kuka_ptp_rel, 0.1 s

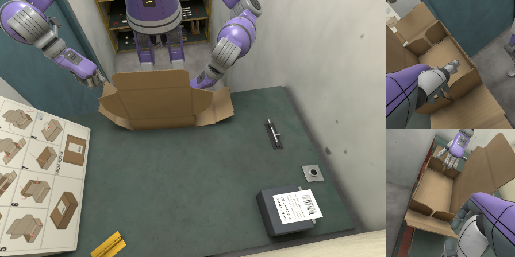R joints 62 50 -41 104 80 -84 -31, 449 -195 1042, -1 -16 -99, 33 93 -16, 10, tips 17 29 107, 17 65 108, 6 44 74, -10 40 66. L joints 55 39 -42 88 75 -86 -59, 456 191 931, 1 21 -98, 0 98 21, 0, tips 64 -96 80, 23 -81 105, 5 -85 111, -13 -78 106. Torso joints 516. Base. Camera 979 122 1557, -53 2 -85, 8 100 -3

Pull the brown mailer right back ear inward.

R: PTP_REL {A1 -0.07, A2 0.52, A3 0.21, A4 0.02, A5 0.31, A6 -0.30, A7 0.28}
R: GRIP(10.4)
L: SET_ring({ring_x 0.2, ring_y -1.1, ring_z 0.0})
